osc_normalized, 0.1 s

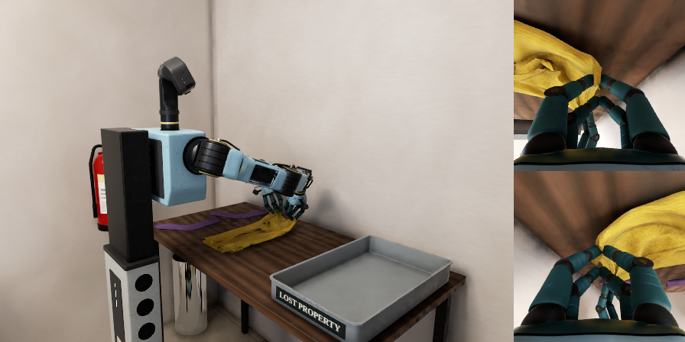R 620 -36 72, 16 39 -91, -95 31 -3, 0, tips 18 -5 132, 19 11 132, -19 5 133, -19 -5 133. L 624 74 72, 16 -39 -91, 95 31 3, 1, tips 19 5 132, 19 -12 131, -19 -5 132, -19 6 132. Base. Camera -483 -1104 562, 63 75 -18, 77 -64 0

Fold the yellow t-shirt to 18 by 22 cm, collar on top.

[0.000, 0.000, 0.000, 0.000, 0.000, 0.000, 1.00, 0.000, 0.000, 0.000, 0.000, 0.000, 0.000, 0.000, 0.000, 0.000, 0.000, 0.000, 0.000, 0.000, 0.000, 0.000, 0.000, 0.000, 0.000, 1.00, 0.000, 0.000, 0.000, 0.000, 0.000, 0.000, 0.000, 0.000, 0.000, 0.000, 0.000, 0.000, 0.000, 0.000, 0.000]
